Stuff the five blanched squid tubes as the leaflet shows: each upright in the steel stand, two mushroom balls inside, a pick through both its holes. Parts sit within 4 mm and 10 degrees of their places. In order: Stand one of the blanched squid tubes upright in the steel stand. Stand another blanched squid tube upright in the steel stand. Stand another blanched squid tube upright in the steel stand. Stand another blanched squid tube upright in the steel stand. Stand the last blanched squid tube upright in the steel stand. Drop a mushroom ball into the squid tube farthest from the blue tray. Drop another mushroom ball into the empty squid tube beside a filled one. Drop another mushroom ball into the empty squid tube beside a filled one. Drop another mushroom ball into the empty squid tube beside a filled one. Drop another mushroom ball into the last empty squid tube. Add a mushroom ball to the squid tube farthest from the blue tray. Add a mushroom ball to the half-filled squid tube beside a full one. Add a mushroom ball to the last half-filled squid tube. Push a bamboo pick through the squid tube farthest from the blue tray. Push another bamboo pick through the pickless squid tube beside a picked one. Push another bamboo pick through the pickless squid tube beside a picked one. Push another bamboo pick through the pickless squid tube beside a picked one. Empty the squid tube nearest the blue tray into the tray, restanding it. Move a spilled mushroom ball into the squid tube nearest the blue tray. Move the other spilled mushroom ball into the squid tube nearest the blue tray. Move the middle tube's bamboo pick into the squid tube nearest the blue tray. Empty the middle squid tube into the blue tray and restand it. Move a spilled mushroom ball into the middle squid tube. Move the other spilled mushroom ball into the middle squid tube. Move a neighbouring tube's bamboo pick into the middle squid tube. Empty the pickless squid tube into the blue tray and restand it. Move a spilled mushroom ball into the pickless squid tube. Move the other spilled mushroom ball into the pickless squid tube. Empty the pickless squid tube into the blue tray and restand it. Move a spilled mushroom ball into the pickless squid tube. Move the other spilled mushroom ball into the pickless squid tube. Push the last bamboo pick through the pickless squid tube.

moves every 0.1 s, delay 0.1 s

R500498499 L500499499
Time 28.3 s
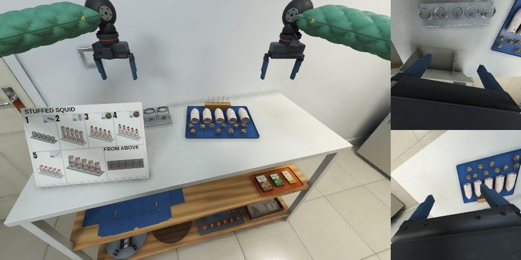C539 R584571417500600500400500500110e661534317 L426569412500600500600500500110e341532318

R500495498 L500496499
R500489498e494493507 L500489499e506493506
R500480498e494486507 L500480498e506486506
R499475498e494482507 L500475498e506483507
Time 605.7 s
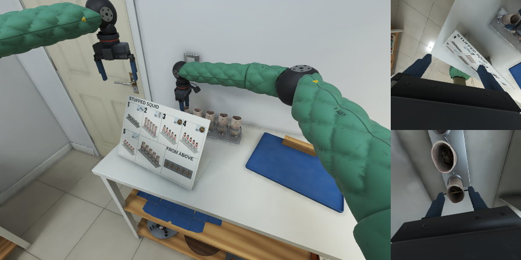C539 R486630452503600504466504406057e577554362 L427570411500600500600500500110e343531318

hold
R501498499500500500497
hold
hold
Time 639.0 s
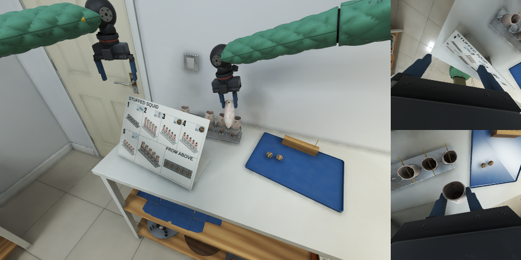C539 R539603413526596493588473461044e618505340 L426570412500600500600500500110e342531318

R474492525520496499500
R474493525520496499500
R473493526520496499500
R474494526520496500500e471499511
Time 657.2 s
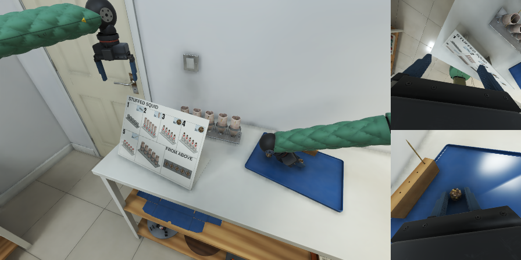C539 R624658381582557502502500400040e663554317 L426570412500600500600500500110e341532318

R484482499500501503500
R489481498501502509500
R496484498501503514500
R501489498501503517500
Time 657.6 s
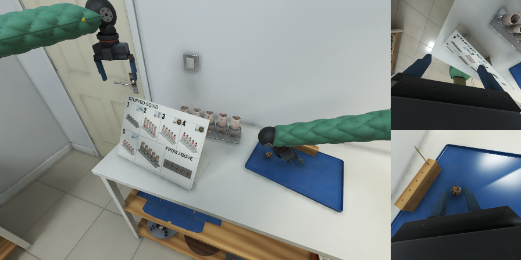C539 R620652380579562501501500400040e664551316 L426570412500600500600500500110e342532318

R503493498501503518500
R503494499502503518500
R502494500502503518503e514501479
R502494500501504518500e514500479
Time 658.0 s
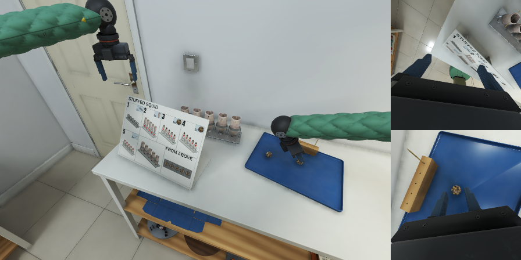C539 R620648380558582499496502400040e673550305 L426570412500600500600500500110e341532319

R501493499501504517500e512502481
R501492499502503518500e511502481
R501493498502503518500
R502492499502503518500
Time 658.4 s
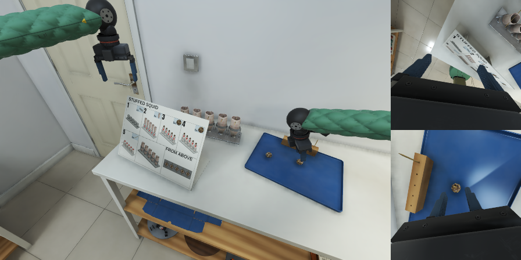C539 R621647381535594499490502401043e680551293 L426571412500600500600500500110e341532318

R501493499501503518500
R501492499501503518500
R502494499501503516500
R506500499501503513500
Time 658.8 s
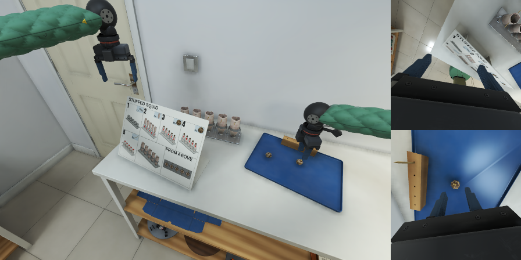C539 R621644381510600499485501401043e685553282 L426571412500600500600500500110e341532319

R506505500501502508500
R503508499
R500506499
R499503499
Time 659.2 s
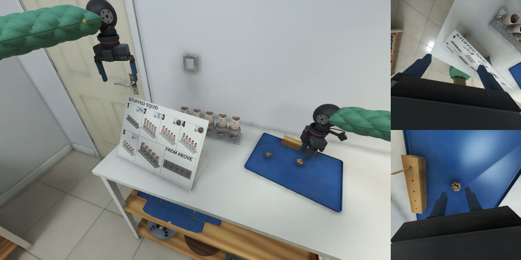C539 R623647381500600500483500402043e687555277 L426571413500600500600500500110e341532319

R499499499
hold
hold
hold
hold
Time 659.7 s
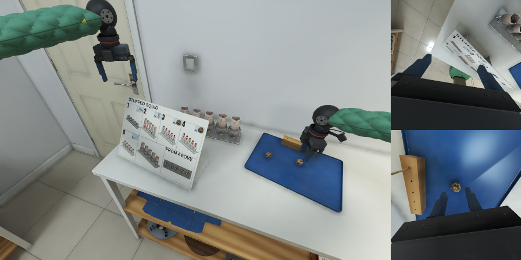C539 R623648381500600500483500402043e687555277 L426571412500600500600500500110e341532319

hold
R498498499
hold
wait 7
R498509499500500500497
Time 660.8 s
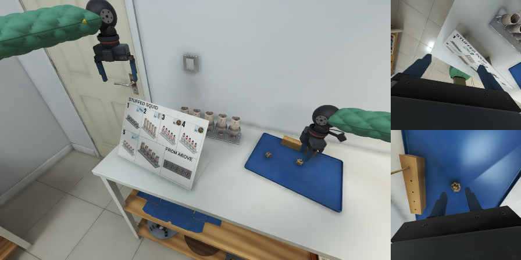C539 R623648381500600500483500402043e687555277 L426571413500600500600500500110e341532319

R498519500
R498523500e494505517
R498520499e494503515
R498511499500500500497
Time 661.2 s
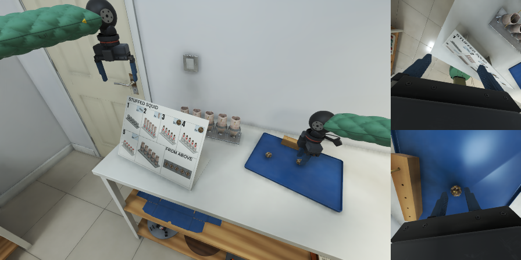C539 R623654381500600500483500402040e686556280 L426571413500600500600500500110e341532319

R499504498
R499499498501500500497
hold
R500498499500500500497
